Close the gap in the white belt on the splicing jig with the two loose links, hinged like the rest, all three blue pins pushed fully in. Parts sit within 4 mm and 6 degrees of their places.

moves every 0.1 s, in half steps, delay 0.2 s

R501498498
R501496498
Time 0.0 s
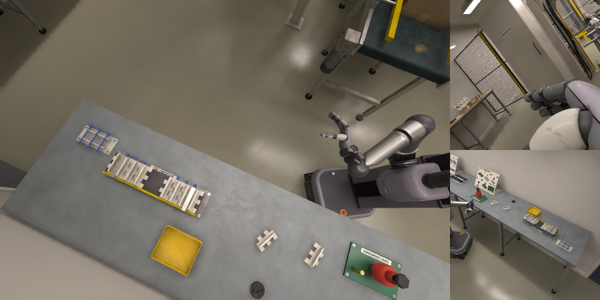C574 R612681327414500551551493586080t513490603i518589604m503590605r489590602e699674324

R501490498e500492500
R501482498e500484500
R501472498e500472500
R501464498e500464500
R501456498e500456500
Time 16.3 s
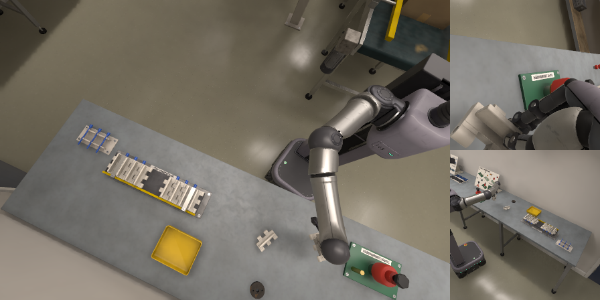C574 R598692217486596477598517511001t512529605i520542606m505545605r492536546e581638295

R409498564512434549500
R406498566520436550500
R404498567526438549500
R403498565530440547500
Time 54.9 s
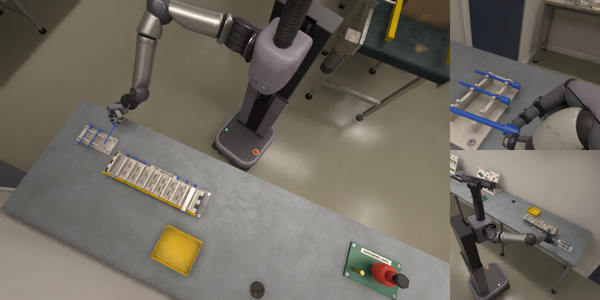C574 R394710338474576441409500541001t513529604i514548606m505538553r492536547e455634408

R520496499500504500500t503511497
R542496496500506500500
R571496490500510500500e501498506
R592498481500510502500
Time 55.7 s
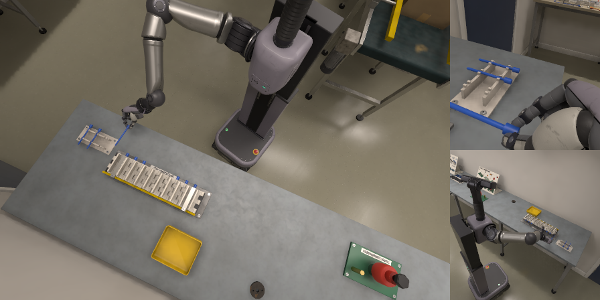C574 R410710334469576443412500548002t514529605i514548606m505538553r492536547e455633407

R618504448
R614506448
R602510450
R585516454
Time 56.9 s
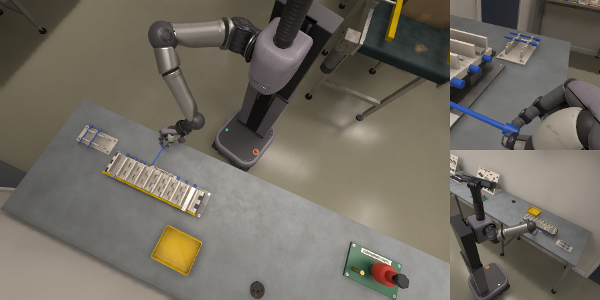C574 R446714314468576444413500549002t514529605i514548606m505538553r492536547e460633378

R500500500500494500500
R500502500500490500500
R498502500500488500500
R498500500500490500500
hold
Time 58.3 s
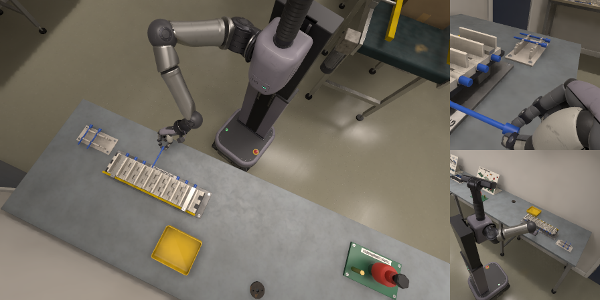C574 R445715313473576442409500542002t514529605i514548606m505538553r492536547e459633379

Re497506505
hold
hold
hold
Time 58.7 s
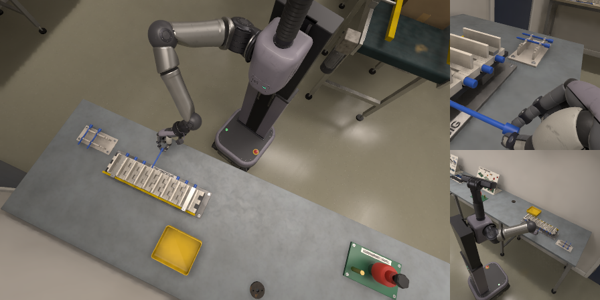C574 R445715311473577441409500542002t514529605i514548606m505538553r492536547e459634379

R496498488
R491498477
R485496466502500500500
R485496462
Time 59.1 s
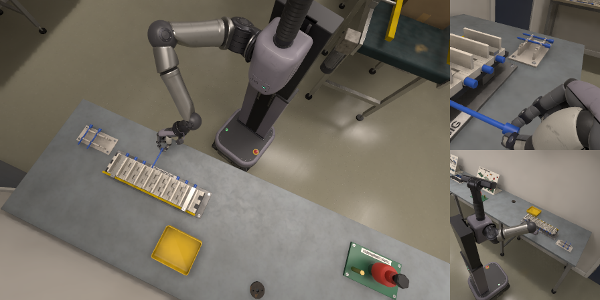C574 R444715311473577441409500542002t514529605i514548606m505538553r492536547e459634379

R484496458
R484498456t500512496
R483498452
R482498454
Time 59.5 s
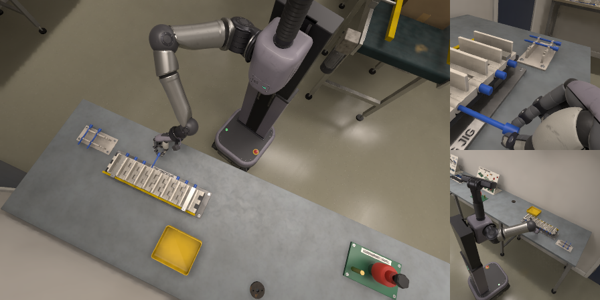C574 R441715305473577442409500542002t514529605i514548606m505538553r492536547e460634375

R484498458
R485498464
R490496471
R493498479
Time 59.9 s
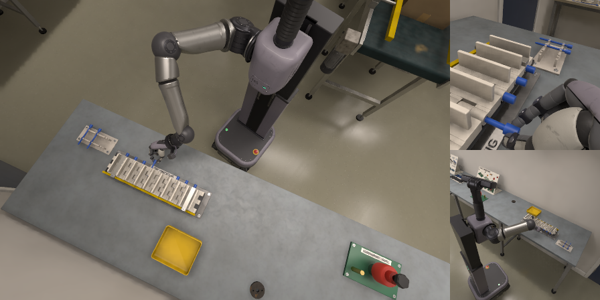C574 R437715296474577442409500542002t513529604i514548606m505538553r492536547e463637369

R496498488
R499498494
hold
hold
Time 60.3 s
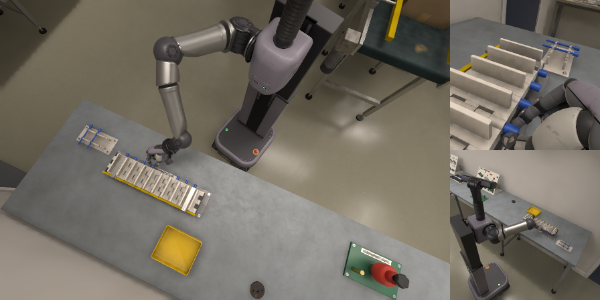C574 R436715292474577442409500542002t513529604i514548606m505538553r492536547e464638368

hold
Rt501506498i500494498
Rt501500500i500499500
Rt500498500i500502500
Rt500497500i500503500
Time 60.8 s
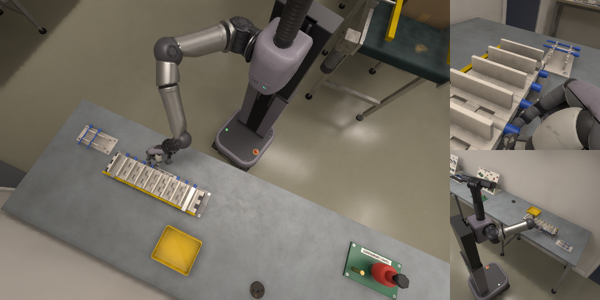C574 R436715292474577442409500542002t513529604i514549606m505538553r492536547e464638367

Rt500496500i500504500
Rt500494500i500507500m500500502r500499502
Rt500496500i499505500m500499506r500499504
Rm500499504r500499505
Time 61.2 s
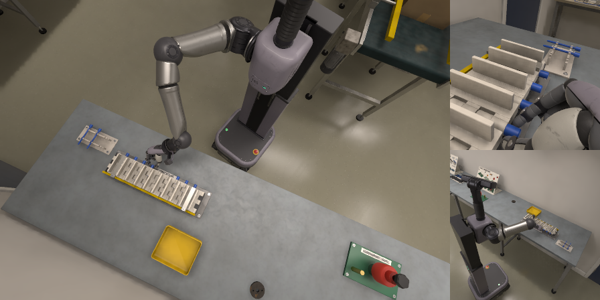C574 R436715292474577442409500542007t513525605i514552606m505538553r492536547e464638367

Rm500499506r500499505
Rm500501503r500499504
Rm500501503r500499503
Rm500500502r500500502
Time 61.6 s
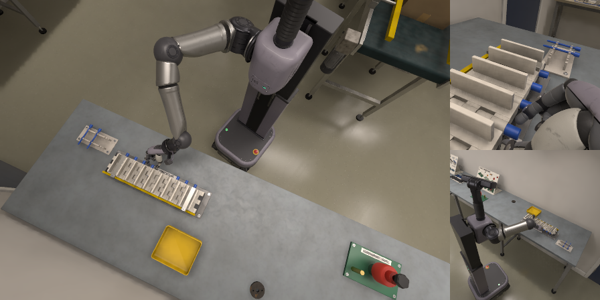C574 R436715292474577442409500541012t513522605i513557606m505537559r492534553e464638367

hold
Rr500500501
Rm500500501
Rm500500501
R505494509
R513484522
R506476542
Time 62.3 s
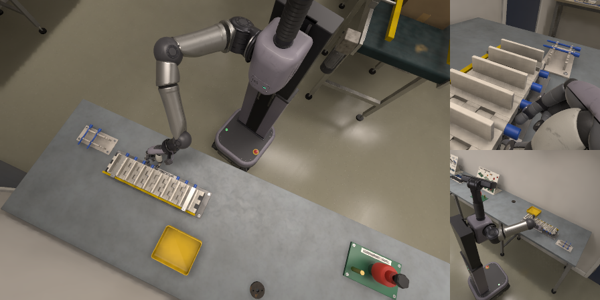C574 R436715293474577442409500541012t513522605i513557606m505537562r492534555e464637368

R490474560
R459478570
R427488574
R405496575
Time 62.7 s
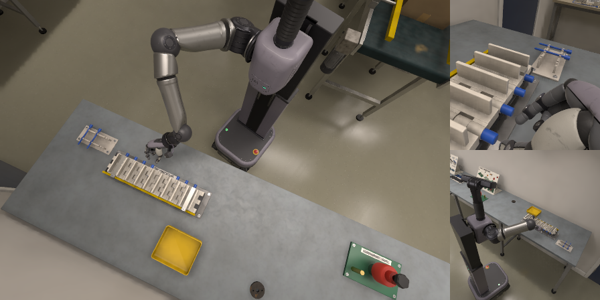C574 R435711300473577442409500541012t513522605i513557606m505537562r492534555e462634373

R393500577498500500500e473510586
R391498577
R391500577
R391498577
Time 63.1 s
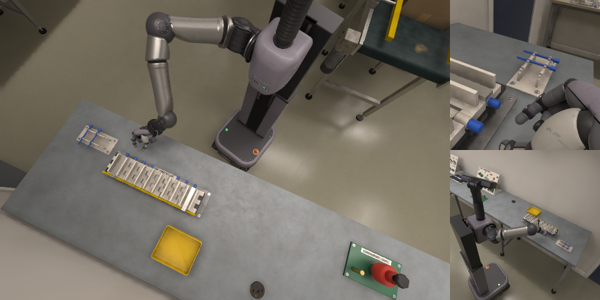C574 R417711314474577441409500541012t513522605i513557606m505537562r492534555e456634390

R391500577
R391500577
R391498575498500502500
R397498573
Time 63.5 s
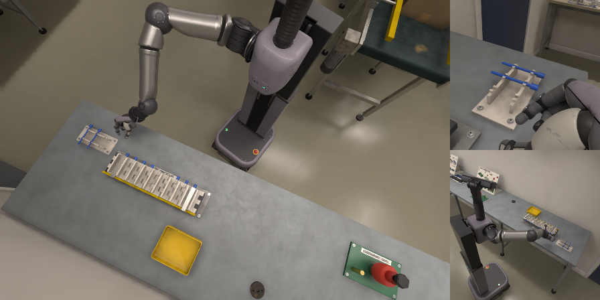C574 R400711326474576441409501541012t513522605i513557606m505537562r492534555e455635399

R406498567
R423498555
R443498540
R463498525
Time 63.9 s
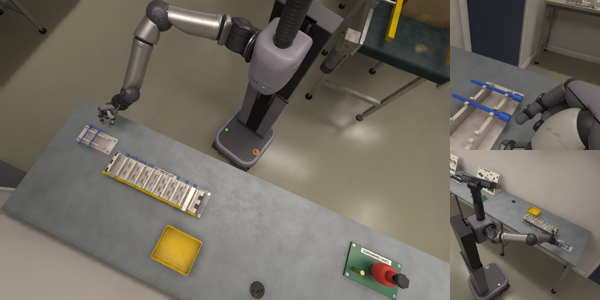C574 R382711339473576441409500541012t513522605i513557606m505537562r492534555e454638405

hold
hold
hold
hold
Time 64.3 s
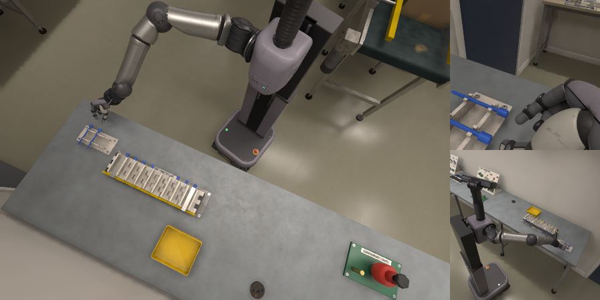C574 R376711343473576441409500541012t513522605i513557606m505537562r492534555e454639405

R499508492t500501500i500499500
R494520483
R490532473
R488536469
R490532471
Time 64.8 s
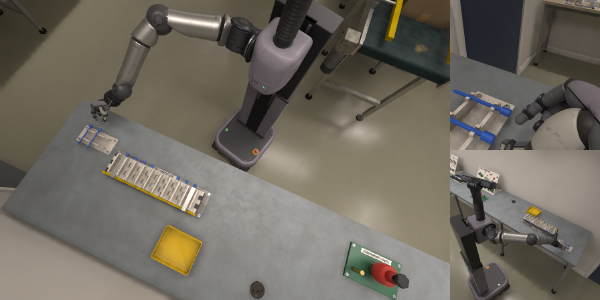C574 R374714341473576441409500541011t513523605i513556606m505537562r492534555e453641401

R493526477
R496520482
R496518486
R499510490
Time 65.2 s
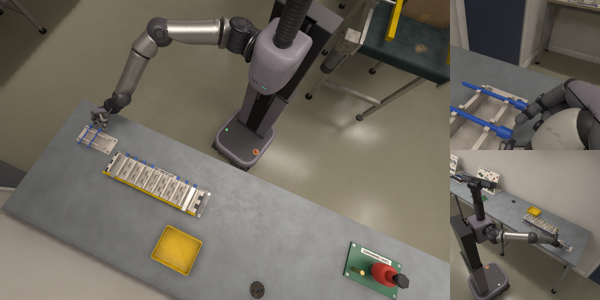C574 R372720336473576441409500541011t513523605i513556606m505537562r492534555e453646394

R501504494
hold
hold
hold
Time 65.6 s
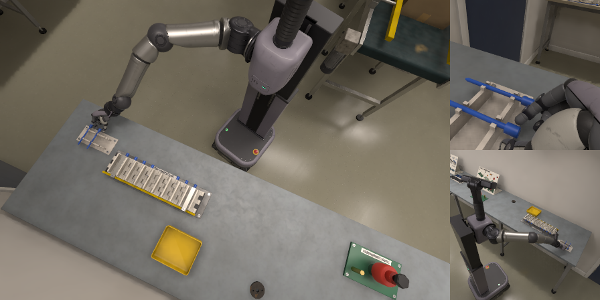C574 R372721335473576441409500541011t513523605i513556606m505537562r492534555e454648392

Rt500505500i500493500
hold
Rt500505500i501493500
Rt500505500i501493500
Rt500505500i501497499
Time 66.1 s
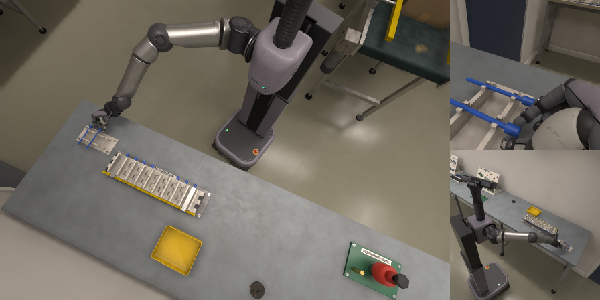C574 R372721335473576441409500541004t513527605i513551606m505537562r492534555e454648392

Rt500502500i500496499
Rt500504498i501491497
Rt501508497i502486496m500500497r500500498
Rt501511496i503483494
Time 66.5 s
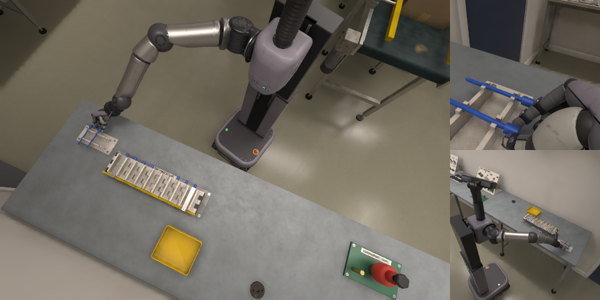C574 R372721335473576441409500541002t513529605i513550607m505537562r492534555e454648392

Ri503485494r500500497
Rm500500497
Rr500500498
R504488499i501486495m500500497r500500498
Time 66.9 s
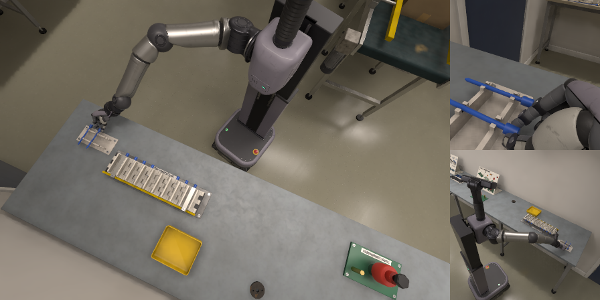C574 R372721335473576441409500541001t513529604i514548606m505537559r492534553e453648392

R504474499
R511462505m500500498r500500498
R524458515e498468545
R540460527m500500498r500500498
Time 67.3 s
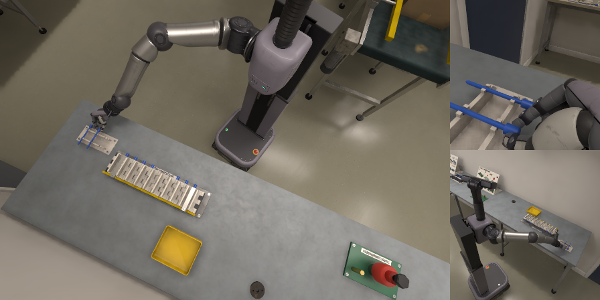C574 R372718335473576440409500541001t513529604i513548606m505537556r492534551e454645393

R551460533
R553464533
R546472526m500501498r500501499
R533482518
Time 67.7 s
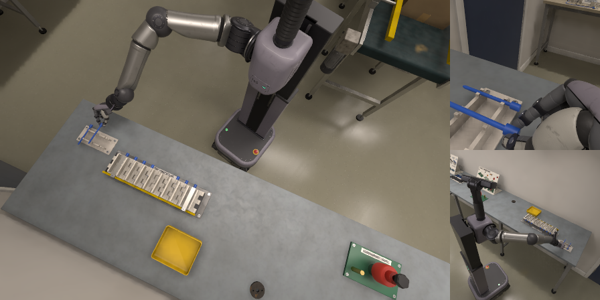C574 R379712340473576441409500542001t513528604i513548606m505537554r492534549e454639405

hold
R508496503
Rr500501499
hold
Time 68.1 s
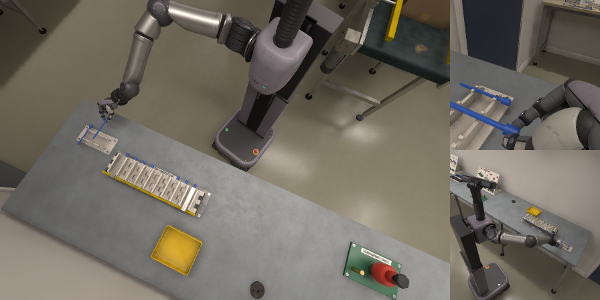C574 R383710342473576441409500541002t513528604i513548606m505538553r492535548e454637410

hold
R520498495
R539498491
R567498485
R588496478
R607496471
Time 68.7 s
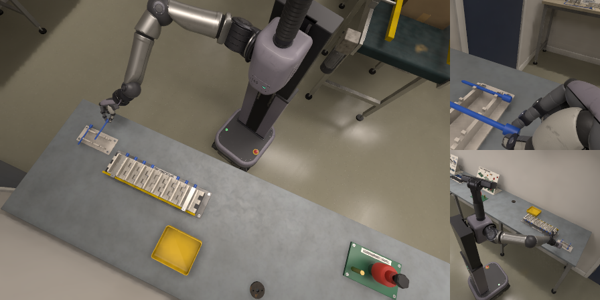C574 R387710341473576441409500541002t513528604i513548606m505538553r492536547e455637411

R616496464e503494504
R622500459500498500500
R621500453
R620502449
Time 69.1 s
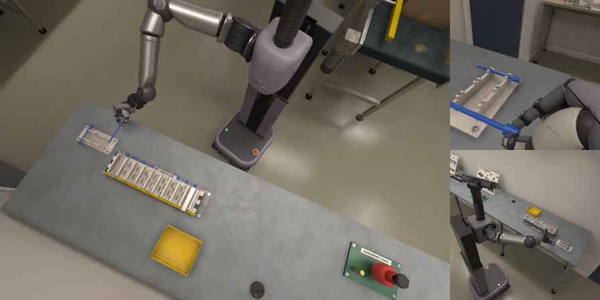C574 R405709336473576441409500541002t513528604i513548606m505538553r492536547e455636412

R620502447
R620504445
R618502446
R616504448e507500416
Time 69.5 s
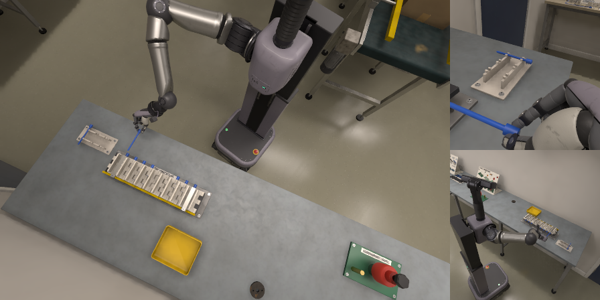C574 R425710328473576440409500541002t513528604i513548606m505538553r492536547e455633402

R610506449
R598510452
R583514454
R561516461
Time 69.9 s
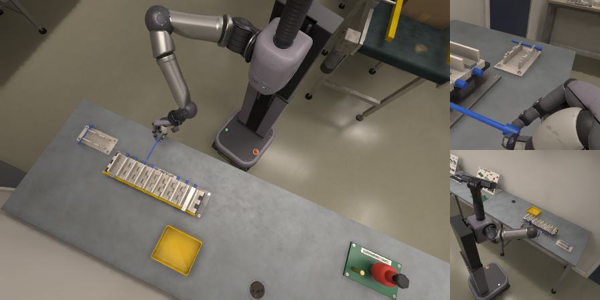C574 R445711319473576440409500541002t513528604i513548606m505538553r492536547e457633387

R542516468
R523510475
R509506481
R504500487
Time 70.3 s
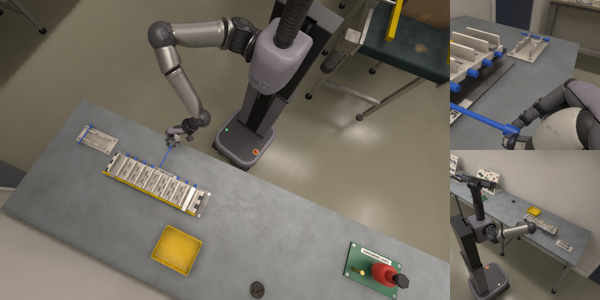C574 R454713313473576440409500541002t513528604i513548606m505538553r492536547e459635379

hold
hold
hold
R500500500498502500500
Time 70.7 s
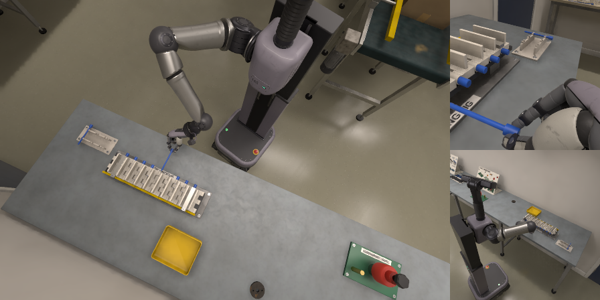C574 R455714310473576440409500541002t513528604i513548606m505538553r492536547e460636376

R498502498
R497502496
R497502494
R499500492500502500500
R499500490
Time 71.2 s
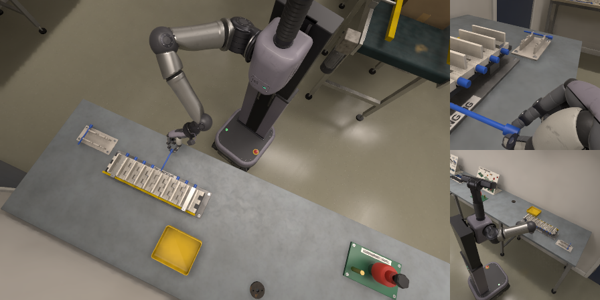C574 R455715310473575440409500542002t513528604i513548606m505538553r492536547e460636375

R499498490
R497498490
R499498492
hold
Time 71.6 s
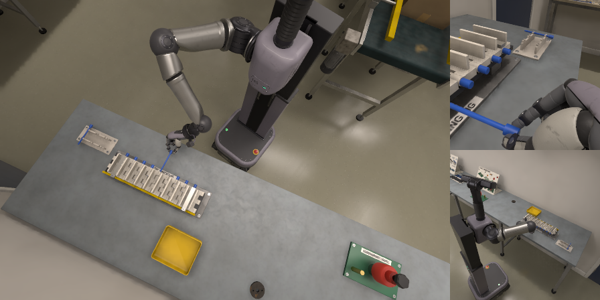C574 R454715308472575440409500542002t513528604i513548606m505538553r492536547e460637375

hold
hold
R496498488
R491498477
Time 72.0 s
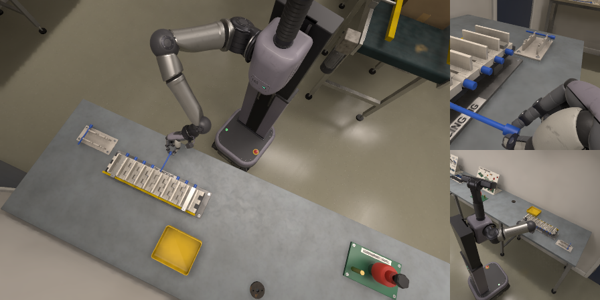C574 R454715307472575440409500542002t513528604i513548606m505538553r492536547e460637374

R487498465
R485498462
R484498458
R482496456
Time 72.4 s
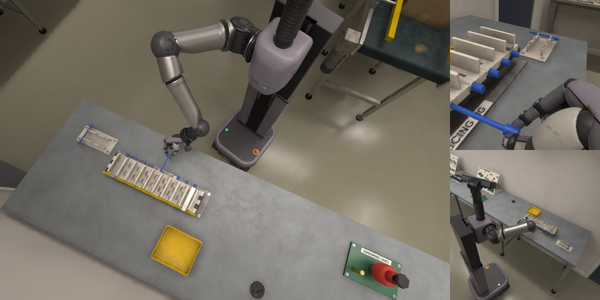C574 R452715303472575440409500542002t513528604i513548606m505538553r492536547e461637372

R482498454
R482496454
R482498456
R485498462
